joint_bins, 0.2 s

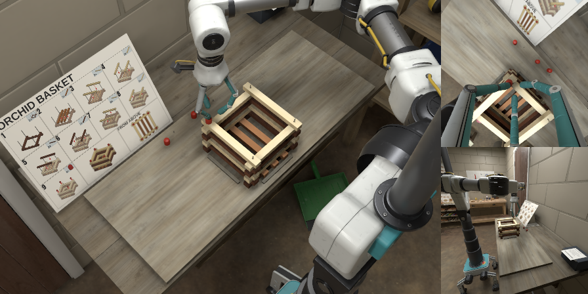R joints 87 38 -88 96 -92 89 -47, 502 -94 176, 0 2 -100, 26 -96 -2, 27, tips 0 -18 198, 18 10 200, -18 10 200. Torso joints 459. Base. Camera -75 430 1264, 38 -36 -85, -70 -71 -1

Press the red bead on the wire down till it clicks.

128 128 128 128 128 128 128 44 128 126 129 128 128 128 128 128 128 128 128 128 128
